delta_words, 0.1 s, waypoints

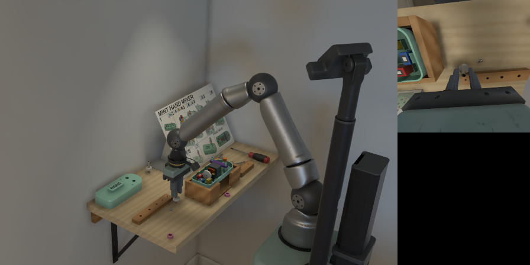R -43 1029 1561, 0 100 -1, -56 0 -83, 23. Base. Camera 1080, 2 44 90, 100 -4 0

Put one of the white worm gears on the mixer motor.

R up 1 tipaway 0 close 23 B500500500
